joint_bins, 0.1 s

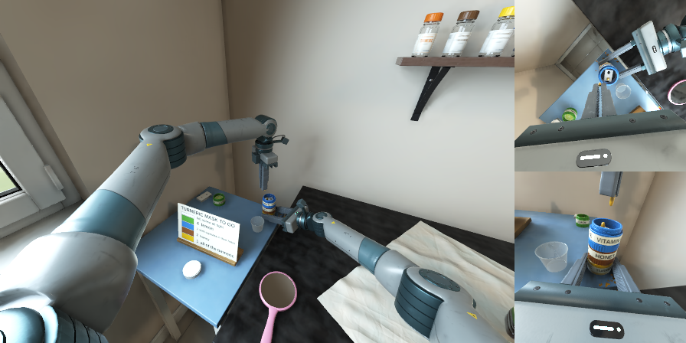R joints 67 -7 -93 42 -27 25 -87, 735 313 18, 20 92 -34, 98 -21 0, 57. L joints 97 38 -98 69 96 -88 -5, 738 344 150, 0 0 -100, -57 -82 0, 7. Torso joints 618. Base. Camera 136 46 617, 76 41 -51, 48 -88 0

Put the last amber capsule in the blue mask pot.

128 128 128 128 128 128 128 92 128 124 127 126 129 129 118 15 128 128 128 128
